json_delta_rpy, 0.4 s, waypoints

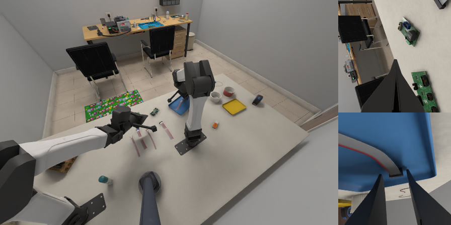R 353 -489 19, -1 -63 -78, 100 0 -1, 32. L 297 -142 107, 58 -64 -50, -19 49 -85, 0. Camera -97 -41 638, 51 -34 -79, -55 -84 0

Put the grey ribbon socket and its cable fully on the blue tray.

{"right": {"position": {"x": -5.5, "y": 4.1, "z": 11.4}, "rotation": {"roll": 0.8, "pitch": 0.6, "yaw": -1.3}}, "left": {"position": {"x": 0.1, "y": 0.0, "z": 0.0}}}
